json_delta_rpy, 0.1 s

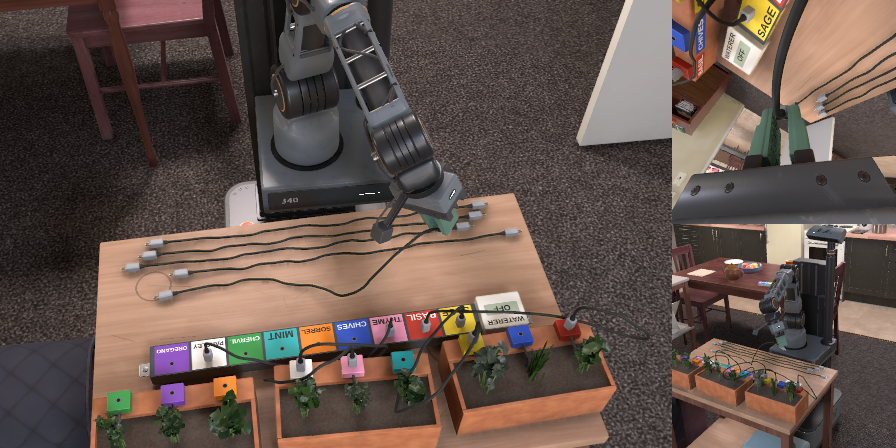R 482 185 946, 6 40 -92, -65 -68 -34, 12. Base. Camera 1196 -68 1886, -61 7 -79, 11 99 0

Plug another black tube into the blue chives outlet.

{"arm": {"position": {"x": 4.4, "y": -13.0, "z": 3.9}, "rotation": {"roll": -2.4, "pitch": -2.8, "yaw": 2.2}, "grip": 0.01}}
